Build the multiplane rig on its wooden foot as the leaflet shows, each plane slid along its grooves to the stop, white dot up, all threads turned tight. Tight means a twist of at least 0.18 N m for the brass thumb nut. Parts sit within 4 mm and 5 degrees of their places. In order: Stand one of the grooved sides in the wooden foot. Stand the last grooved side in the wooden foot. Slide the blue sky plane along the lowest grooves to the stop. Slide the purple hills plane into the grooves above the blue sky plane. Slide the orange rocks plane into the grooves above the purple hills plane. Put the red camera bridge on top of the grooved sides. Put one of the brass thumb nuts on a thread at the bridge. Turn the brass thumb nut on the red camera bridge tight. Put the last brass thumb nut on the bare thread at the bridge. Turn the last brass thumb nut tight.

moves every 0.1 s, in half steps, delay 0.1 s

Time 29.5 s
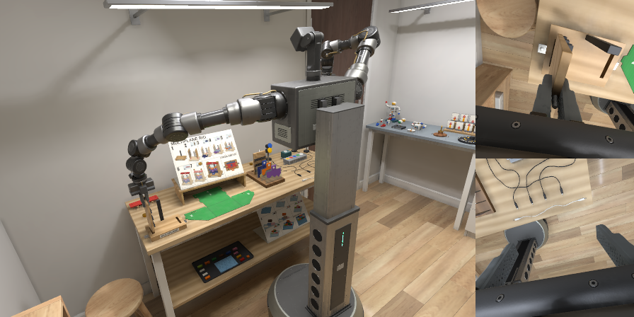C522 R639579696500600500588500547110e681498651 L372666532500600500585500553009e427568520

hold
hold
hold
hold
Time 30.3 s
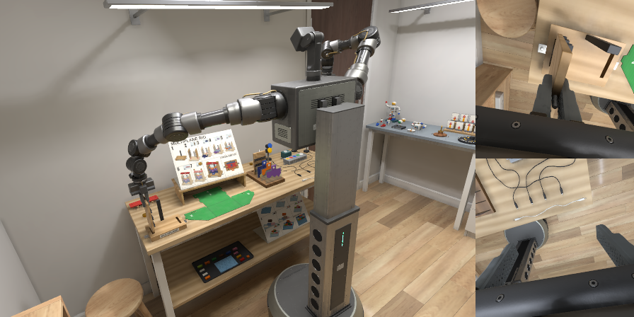C522 R639579696500600500588500547110e681498651 L372666532500600500585500553009e427567520

hold
L501498502
L502504501
L502510501
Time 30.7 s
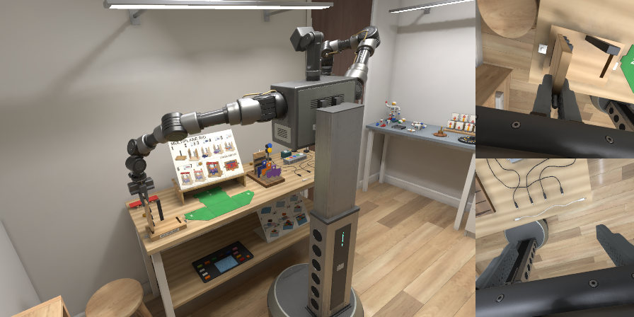C522 R639578696500600500588500547110e681498651 L372666532500600500585500553009e427567520

L501512502
L500512500
L500500500
hold
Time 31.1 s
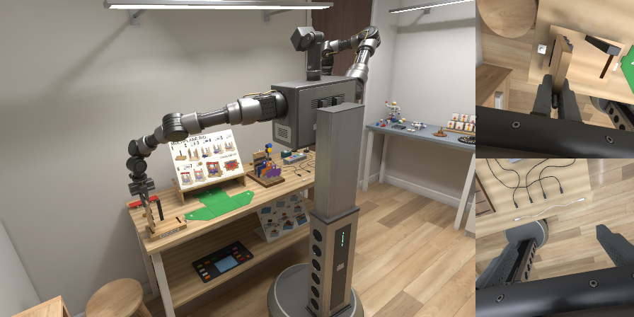C522 R640579696500600500588500547110e681498651 L373666532500600500585500553009e427568520

hold
hold
hold
hold
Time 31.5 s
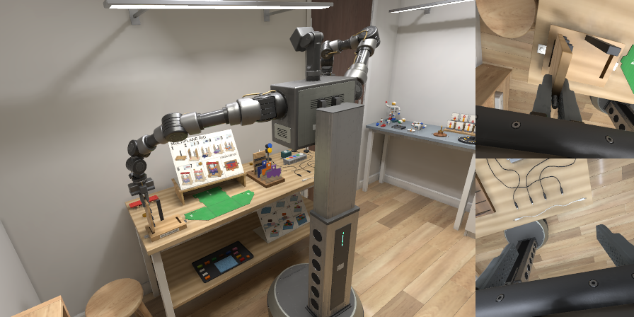C522 R639578696500600500588500547110e681498651 L372666532500600500585500553009e427568520

L498498501
L498494501
L500490500
L501492496
